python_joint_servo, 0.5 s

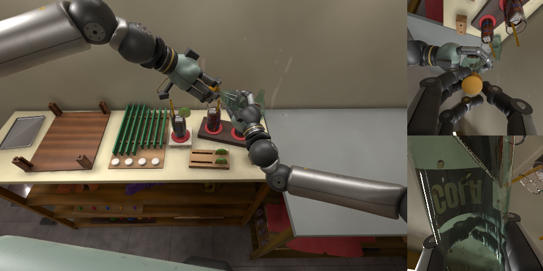R joints 53 36 -96 106 53 -31 -97, 657 -24 282, 93 37 6, -20 62 -76, 0, tips 0 -7 141, 23 -1 142, 0 5 145, -23 -1 141. L joints 94 51 -85 114 -48 4 3, 578 47 368, 34 -67 -66, 90 44 1, 24, tips 0 17 144, 23 -15 146, 0 -25 146, -23 8 139. Torso joints 864. Base. Head 8 52. Camera 131 11 723, 61 9 -79, 14 -99 0
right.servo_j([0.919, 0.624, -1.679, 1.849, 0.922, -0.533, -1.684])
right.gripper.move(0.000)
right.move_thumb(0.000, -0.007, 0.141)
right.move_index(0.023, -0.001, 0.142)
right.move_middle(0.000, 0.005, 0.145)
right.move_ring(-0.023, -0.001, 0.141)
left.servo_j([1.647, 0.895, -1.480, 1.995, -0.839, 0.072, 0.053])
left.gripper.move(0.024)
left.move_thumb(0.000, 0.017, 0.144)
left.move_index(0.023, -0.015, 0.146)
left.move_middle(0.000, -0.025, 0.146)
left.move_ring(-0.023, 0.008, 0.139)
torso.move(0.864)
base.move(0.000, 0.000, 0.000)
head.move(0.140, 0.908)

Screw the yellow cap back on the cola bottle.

right.servo_j([0.921, 0.626, -1.678, 1.853, 0.917, -0.538, -1.684])
right.move_thumb(0.000, 0.016, 0.127)
right.move_index(0.023, -0.009, 0.139)
right.move_middle(0.000, -0.009, 0.138)
right.move_ring(-0.023, -0.008, 0.138)
left.servo_j([1.734, 0.892, -1.590, 2.014, -0.776, 0.080, -0.897])
left.gripper.move(0.009)
left.move_thumb(0.000, -0.008, 0.132)
left.move_index(0.023, 0.004, 0.137)
left.move_middle(0.000, -0.001, 0.137)
head.move(0.143, 0.907)
